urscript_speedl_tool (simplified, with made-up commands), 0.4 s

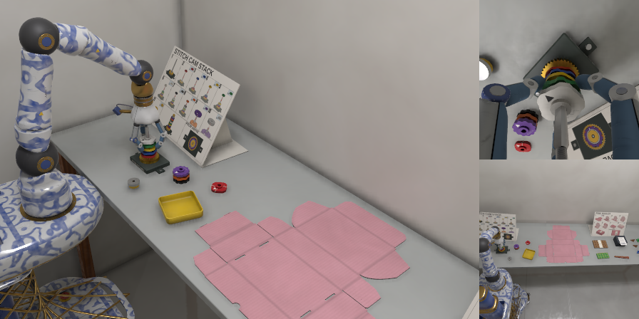R -286 864 1434, 0 100 0, 60 0 80, 45, tips 0 -28 147, 28 16 146, -27 16 146. Base. Camera 1719, 1 54 84, 100 -2 0

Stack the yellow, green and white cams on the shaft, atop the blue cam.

speedl(in_tool([0.001, 0.005, 0.001, 0.00, 0.00, 0.00]), a=5)
rq_move(166)
set_thumb([0.000, -0.020, 0.005])
set_index([0.027, 0.015, 0.006])
set_middle([-0.025, 0.017, 0.006])
set_base([0.000, 0.000, 0.000])
